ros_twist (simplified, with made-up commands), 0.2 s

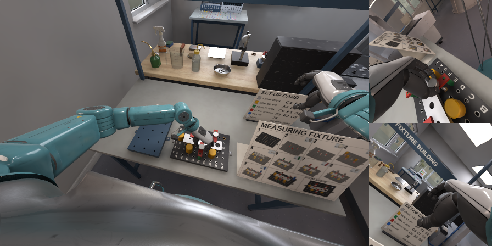R 502 -269 384, 56 0 -83, 83 0 56, 65, tips 15 6 125, 24 87 125, 7 87 126. L 381 5 99, 0 1 -100, 7 100 1, 21, tips 16 -29 124, 25 -65 125, 6 -65 125. Base. Head 14 53. Camera 97 18 659, 58 15 -80, 25 -97 0

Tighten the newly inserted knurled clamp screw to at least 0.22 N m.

right_twist: {linear: {x: 0.000, y: 0.000, z: 0.000}, angular: {x: 0.00, y: 0.00, z: 0.00}}
right_gripper: {position: 0.066}
right_thumb: {thumb_x: 0.000, thumb_y: 0.000, thumb_z: 0.000}
right_index: {index_x: 0.000, index_y: 0.000, index_z: 0.000}
right_middle: {middle_x: 0.000, middle_y: 0.000, middle_z: 0.000}
left_twist: {linear: {x: 0.003, y: 0.001, z: 0.000}, angular: {x: -0.04, y: 0.00, z: -1.90}}
left_gripper: {position: 0.006}
left_thumb: {thumb_x: 0.000, thumb_y: 0.000, thumb_z: 0.000}
left_index: {index_x: 0.000, index_y: 0.000, index_z: 0.000}
left_middle: {middle_x: 0.000, middle_y: 0.000, middle_z: 0.000}
cmd_vel: {linear: {x: 0.000, y: 0.000}, angular: {z: 0.00}}
head: {pan: 0.00, tilt: 0.00}
